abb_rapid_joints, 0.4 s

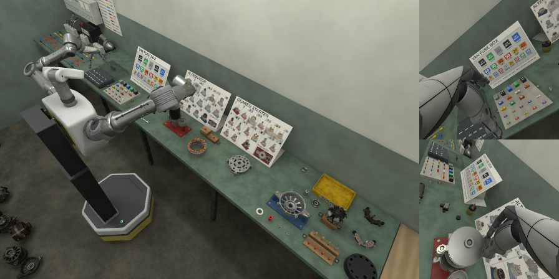R joints 122 69 -135 100 -31 26 141, 623 -197 232, 0 0 -100, 65 76 -1, 0, tips 18 39 121, 19 62 124, 7 49 68, -12 47 60. L joints -10 85 43 138 87 -89 42, 431 456 306, 0 0 -100, -100 0 0, 104, tips 9 10 133, 25 -112 135, 6 -113 135, -11 -113 131. Torso joints 702. Base. Camera -165 -1180 1254, 49 43 -76, 68 -74 2
T_ROB_R: MoveAbsJ [122.0,69.2,-135.3,100.1,-31.3,26.4,140.5], vmax, fine, tool0;
T_ROB_R: g_MoveTo 0.0;
T_ROB_R: Set_thumb [17.9,39.4,121.5];
T_ROB_R: Set_index [19.2,61.6,123.7];
T_ROB_R: Set_middle [7.3,49.1,67.7];
T_ROB_R: Set_ring [-11.6,46.9,60.1];
T_ROB_L: MoveAbsJ [-9.6,85.4,43.3,137.7,86.8,-88.9,42.4], vmax, fine, tool0;
T_ROB_L: g_MoveTo 103.7;
T_ROB_L: Set_thumb [8.8,9.9,133.1];
T_ROB_L: Set_index [24.9,-112.5,134.8];
T_ROB_L: Set_middle [6.5,-112.6,135.3];
T_ROB_L: Set_ring [-11.4,-113.3,131.3];
Set_torso [702.5];
Set_base [0.0,0.0,0.0];

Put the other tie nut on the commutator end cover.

T_ROB_R: MoveAbsJ [125.4,68.1,-139.7,102.0,-32.8,22.2,147.6], vmax, fine, tool0;
T_ROB_R: g_MoveTo 0.3;
T_ROB_R: Set_thumb [17.9,38.7,121.0];
T_ROB_R: Set_index [19.1,62.0,123.2];
T_ROB_R: Set_middle [7.3,49.2,67.7];
Set_base [0.0,0.1,0.0];
